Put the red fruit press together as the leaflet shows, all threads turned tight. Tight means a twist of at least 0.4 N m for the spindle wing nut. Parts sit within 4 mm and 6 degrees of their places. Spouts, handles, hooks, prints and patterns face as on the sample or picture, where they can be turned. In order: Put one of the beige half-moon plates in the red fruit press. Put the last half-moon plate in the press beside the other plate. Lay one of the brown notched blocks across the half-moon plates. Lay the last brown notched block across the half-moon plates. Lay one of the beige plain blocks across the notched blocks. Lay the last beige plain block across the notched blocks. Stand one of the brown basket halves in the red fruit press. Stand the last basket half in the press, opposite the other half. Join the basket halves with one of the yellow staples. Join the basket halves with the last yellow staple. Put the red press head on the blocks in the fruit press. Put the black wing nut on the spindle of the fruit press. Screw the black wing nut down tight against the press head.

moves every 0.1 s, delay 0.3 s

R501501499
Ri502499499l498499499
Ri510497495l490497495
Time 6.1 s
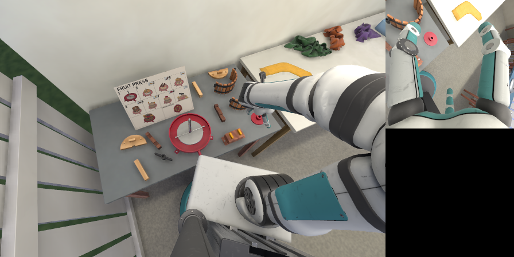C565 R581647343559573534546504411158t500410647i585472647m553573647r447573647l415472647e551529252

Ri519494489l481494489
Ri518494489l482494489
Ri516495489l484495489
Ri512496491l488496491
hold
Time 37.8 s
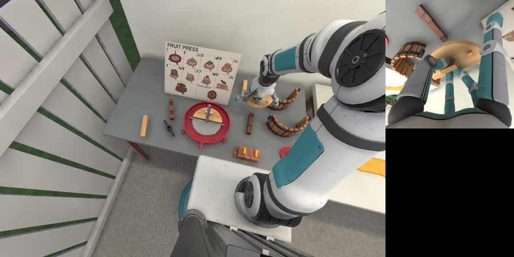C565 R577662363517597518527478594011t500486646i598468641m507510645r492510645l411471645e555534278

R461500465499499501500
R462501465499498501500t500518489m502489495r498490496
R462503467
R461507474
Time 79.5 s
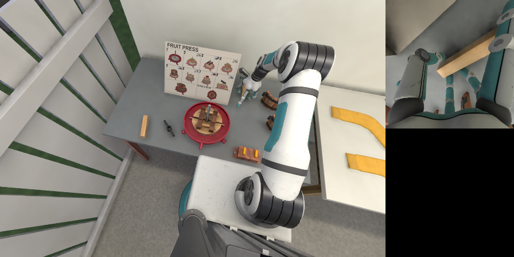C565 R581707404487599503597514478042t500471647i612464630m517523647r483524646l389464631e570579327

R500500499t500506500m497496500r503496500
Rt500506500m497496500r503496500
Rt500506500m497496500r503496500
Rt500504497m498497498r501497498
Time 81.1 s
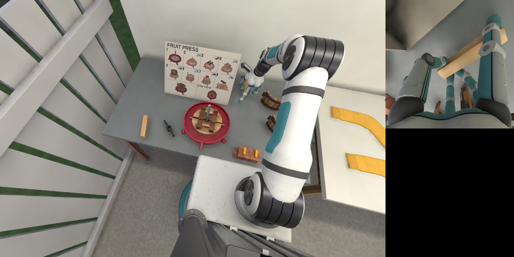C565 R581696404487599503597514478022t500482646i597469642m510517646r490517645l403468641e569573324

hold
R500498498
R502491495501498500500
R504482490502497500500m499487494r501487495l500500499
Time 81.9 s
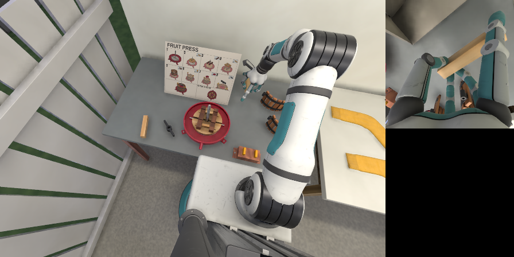C565 R582689400487599504597514482022t500481646i600468640m510516646r490517646l410470645e569568320

R505460475502490498500
R500466475502488499500
R492475474501485499500
R485485474501482498500
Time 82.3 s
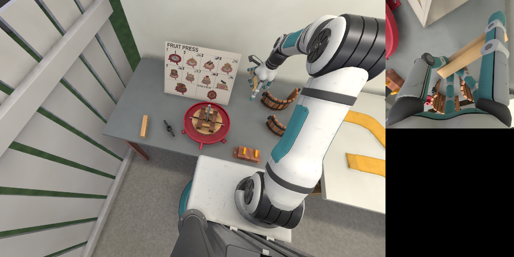C565 R585670391490599506599511495022t500481647i600468640m510516646r490516646l410471645e568553308

R478493475501479498500m501487494r499487495
R474498475501477498500
R473501475501476498500
R473501475501476499500t500517491m502487495r498488495
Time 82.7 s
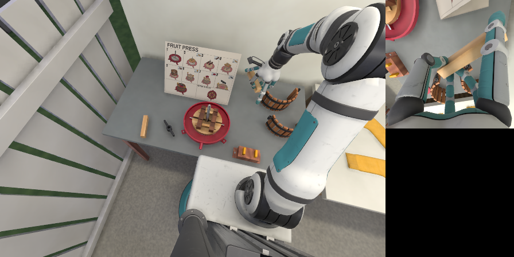C565 R580661380491599506598508520022t500481647i600468640m510516646r490516646l410471645e564543296

R472501475500477499500
R471502477500477499500
R469505481499477501500
R466509486497477502500
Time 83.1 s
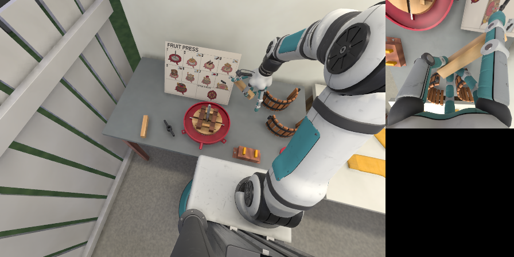C565 R568661369492600505584505554022t500481647i600468640m511515646r489516645l410471645e558538288

R463513492494478502500
R461515496493478503500
R461516497493479505500m503487495r497488496
R464517496494481505500
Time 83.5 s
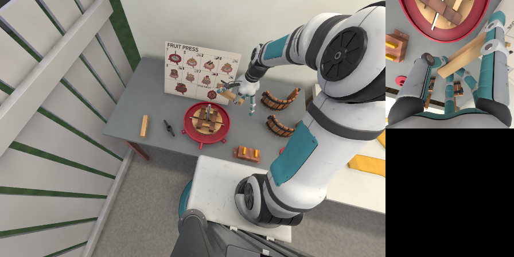C565 R553663362491600498560507580022t500481647i600468640m511515646r489516645l410471645e554536285

R472517494496485504500
R480516493497490504500
R489514492498495503500
R495510493499498501500
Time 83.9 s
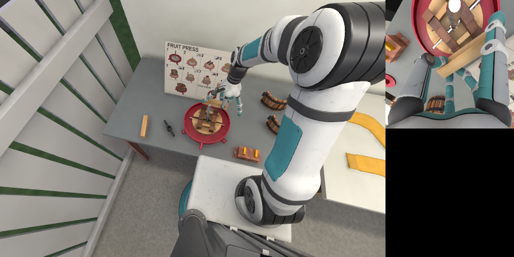C565 R536671360488598485532518593023t500480647i600468640m512515646r489515645l410471645e549541294

R499505495
hold
hold
hold
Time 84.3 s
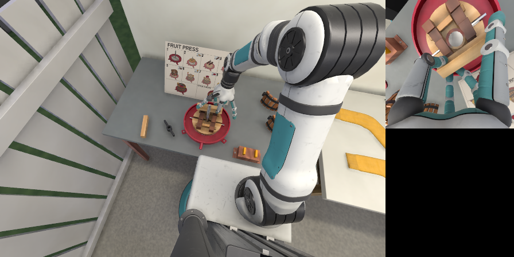C565 R531676357487597481525522594023t500480647i600468640m512515646r488515645l410471645e546544298

R501503499501501502500t500518489
R501507498501502503500
R501508497500502502500
R501507497500501502500
R501506498
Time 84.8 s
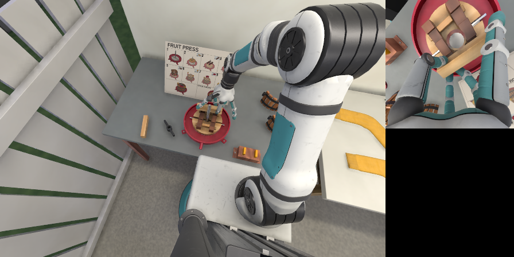C565 R531676357486597482525522594023t500480647i600468640m512515646r488515645l410471645e547544298

R501506499
R501504500m503488496r497489497
R501502501
R501501500
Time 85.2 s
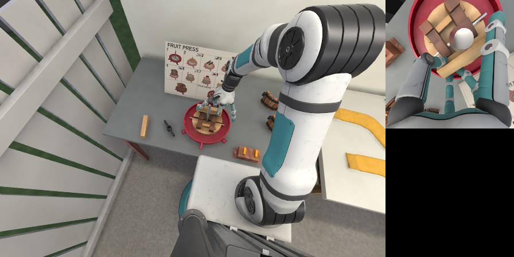C565 R531680357483597482526522594023t500480647i600468640m512515646r488515645l410471645e547545300

R500502499
R500503498503500499500
R500503497505500499500
hold
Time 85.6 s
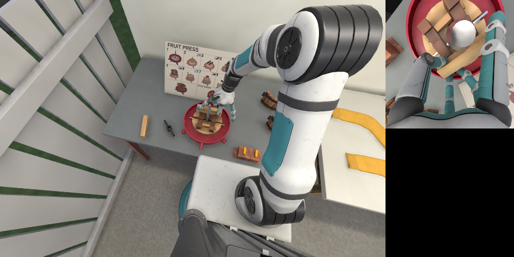C565 R532681357483597482526522594023t500481646i600468640m512515646r488516646l410471645e547545301

R501501498501500500500
hold
hold
Rt500514493m499493497r501493497
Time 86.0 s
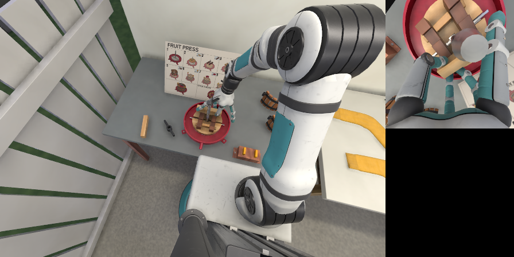C565 R531682357484598486526518595023t500481646i600468640m512515646r488516646l410471645e547544299

Rt500505498m501497499r499497499
Rt500499500m501500500r499500500
Rm501500500r499500500
Rt500500499m501501500r499501500
Rt500500499m501501500r499501500
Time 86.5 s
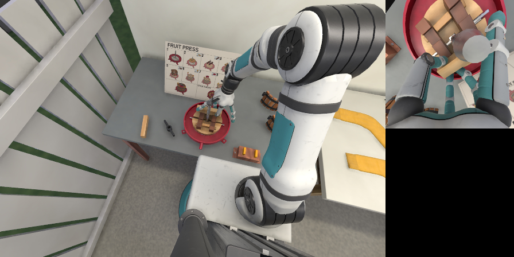C565 R531682357484598486526518595024t500480647i600468640m512516646r488517646l410471645e547544299

Rt500498499m502503500r497503500
Rt500493500i504499497m504505500r495506500l492497496
Rt500493500i506498496m503505500r496505500l487496492
Rt500496500i510496491r498503500l484495489
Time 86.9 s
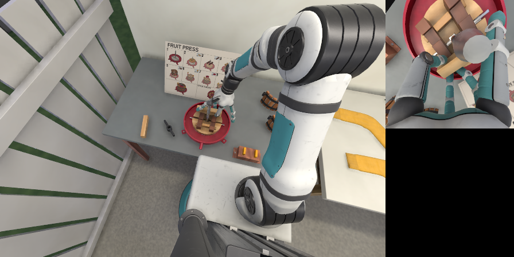C565 R531682357484598486526518595028t500478647i600468640m513517646r487518646l410471645e547544299

Ri508497493l486495490
R500496499i507497494l489496491
R500490499i505498495l493497494
R501485499
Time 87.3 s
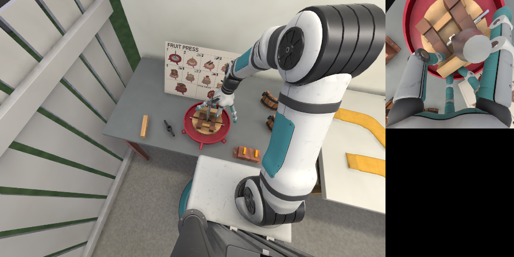C565 R531682357484598486526518595040t500471647i606466635m516522646r483523646l397467637e547544299

R501482498i501500499l498499498
R501481496
R501481493i502500498l499500499
R503483483i504499496
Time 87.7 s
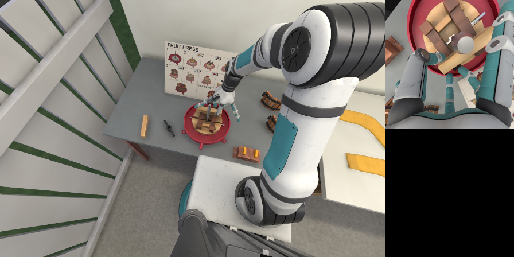C565 R531677357484598486526518595040t500472647i609464632m517522646r483523646l389463630e547543296

R504485472
R505489464i502499498
R506493461i502499498
R505495466i503499498
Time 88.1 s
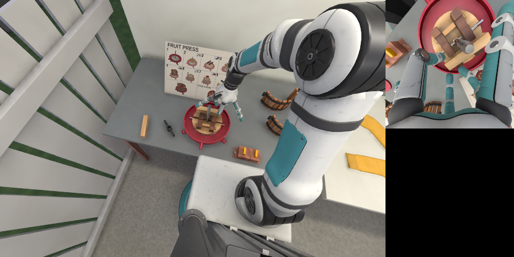C565 R532668351484598487527517595040t500472647i609465633m517522646r483523646l388463629e548538288

R504496475i504499496
R502499486i503499497
hold
hold
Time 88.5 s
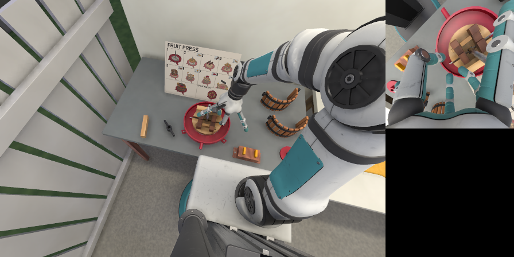C565 R534665337484598487527517595040t500472647i610464632m517522646r483523646l387463629e549533275

hold
hold
B495504500
B486512500
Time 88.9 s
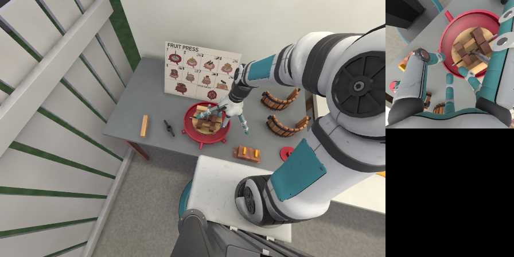C565 R534665334484598486526518595040t500472647i613463629m517522646r483523646l387463629e549532272

B477520500
R498500497 B469526500
B464530500
B462531499
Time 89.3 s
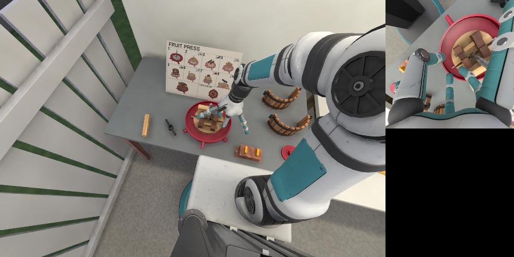C565 R533665334483598486526518595040t500472647i613463629m517522646r483523646l387463629e549532272

B464530499
B467528500
B473523500
B481516500
